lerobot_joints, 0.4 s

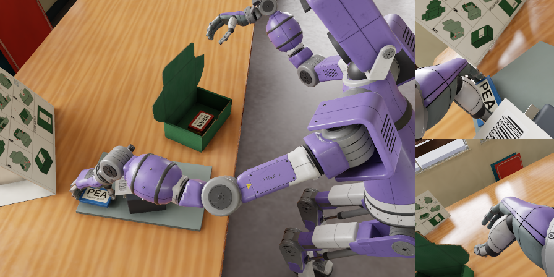R joints 69 24 10 90 56 -80 35, 648 -248 968, 21 79 -58, 97 -26 -1, 46, tips 15 16 125, 21 78 125, 4 77 126, -12 78 122. L joints 84 39 -32 51 40 -57 13, 685 436 783, 0 0 -100, -96 -27 0, 90, tips 16 5 125, 21 -101 126, 4 -100 126, -12 -99 121. Torso joints 350. Base. Camera 89 860 1737, 32 -61 -73, -88 -48 2
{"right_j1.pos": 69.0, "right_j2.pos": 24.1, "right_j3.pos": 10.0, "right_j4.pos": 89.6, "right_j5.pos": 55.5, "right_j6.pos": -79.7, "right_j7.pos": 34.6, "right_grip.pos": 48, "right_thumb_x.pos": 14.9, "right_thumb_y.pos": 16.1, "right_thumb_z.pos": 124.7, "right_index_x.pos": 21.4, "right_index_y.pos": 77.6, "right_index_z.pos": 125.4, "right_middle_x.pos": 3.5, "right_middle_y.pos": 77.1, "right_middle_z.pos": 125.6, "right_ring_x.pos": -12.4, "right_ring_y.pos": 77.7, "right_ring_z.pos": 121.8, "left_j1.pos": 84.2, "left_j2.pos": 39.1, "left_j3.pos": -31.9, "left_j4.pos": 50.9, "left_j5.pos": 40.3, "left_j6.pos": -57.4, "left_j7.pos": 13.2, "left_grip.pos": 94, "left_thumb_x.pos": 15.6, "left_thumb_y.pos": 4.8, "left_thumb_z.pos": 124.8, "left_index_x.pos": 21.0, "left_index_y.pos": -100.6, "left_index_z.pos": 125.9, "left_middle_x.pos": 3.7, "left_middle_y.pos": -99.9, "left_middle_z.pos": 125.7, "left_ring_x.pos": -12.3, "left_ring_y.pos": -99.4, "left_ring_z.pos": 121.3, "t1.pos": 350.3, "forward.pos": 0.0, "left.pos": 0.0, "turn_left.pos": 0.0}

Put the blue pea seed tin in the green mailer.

{"right_j1.pos": 69.0, "right_j2.pos": 24.1, "right_j3.pos": 10.0, "right_j4.pos": 89.7, "right_j5.pos": 55.5, "right_j6.pos": -79.8, "right_j7.pos": 34.6, "right_grip.pos": 48, "right_thumb_x.pos": 15.0, "right_thumb_y.pos": 15.9, "right_thumb_z.pos": 124.7, "right_index_x.pos": 21.5, "right_index_y.pos": 77.6, "right_index_z.pos": 125.4, "right_middle_x.pos": 3.6, "right_middle_y.pos": 77.2, "right_middle_z.pos": 125.6, "right_ring_x.pos": -12.4, "right_ring_y.pos": 77.7, "right_ring_z.pos": 121.7, "left_j1.pos": 91.0, "left_j2.pos": 39.5, "left_j3.pos": -31.4, "left_j4.pos": 51.3, "left_j5.pos": 40.4, "left_j6.pos": -64.6, "left_j7.pos": 11.8, "left_grip.pos": 78, "left_thumb_x.pos": 15.2, "left_thumb_y.pos": -18.1, "left_thumb_z.pos": 126.7, "left_index_x.pos": 20.9, "left_index_y.pos": -88.1, "left_index_z.pos": 128.7, "left_middle_x.pos": 3.8, "left_middle_y.pos": -95.6, "left_middle_z.pos": 125.8, "left_ring_x.pos": -12.2, "left_ring_y.pos": -94.3, "left_ring_z.pos": 122.0, "t1.pos": 350.3, "forward.pos": 0.0, "left.pos": 0.0, "turn_left.pos": 0.0}
